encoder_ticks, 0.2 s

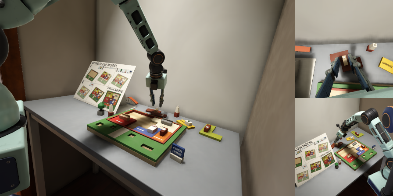R joints -20 41 -13 94 -137 -24 -54, 667 158 72, 40 22 -89, 49 -87 1, 32. Torso joints 337. Base. Camera 109 -352 283, 66 71 -24, 74 -66 10
1823,2519,1900,3119,489,1773,1431,32,337,0,0,2048

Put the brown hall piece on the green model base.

1820,2519,1898,3118,488,1772,1434,32,337,0,0,2048
